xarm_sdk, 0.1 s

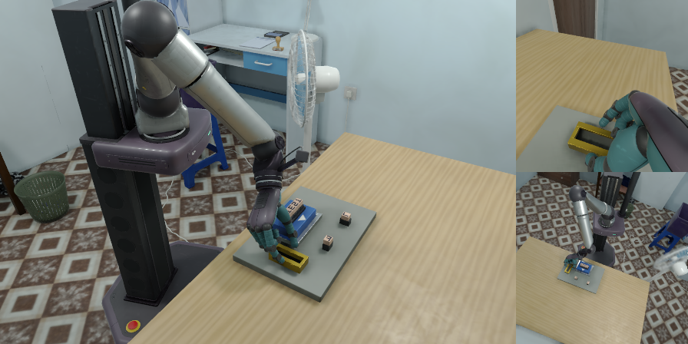R 460 -279 808, 49 -19 -85, -35 -94 0, 26, tips 15 18 124, 15 74 125, 6 43 74, -10 41 66, -22 39 60. Camera 566 -908 1424, -21 81 -54, 97 24 -2
arm.set_servo_cartesian([459.6, -278.6, 808.1, 179.8, -31.9, -20.6])
arm.set_gripper_position(232)
arm.move_thumb(14.9, 17.7, 124.2)
arm.move_index(15.1, 74.4, 125.2)
arm.move_middle(6.1, 43.2, 73.9)
arm.move_ring(-9.5, 40.6, 65.9)
arm.move_little(-21.5, 38.6, 59.6)

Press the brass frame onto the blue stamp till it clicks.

arm.set_servo_cartesian([460.5, -280.5, 797.0, 179.9, -31.9, -20.6])
arm.set_gripper_position(151)
arm.move_thumb(14.8, 25.1, 124.2)
arm.move_index(15.1, 70.7, 125.3)
arm.move_middle(6.0, 43.2, 73.6)
arm.move_ring(-9.5, 40.6, 65.4)
arm.move_little(-21.4, 38.6, 59.6)
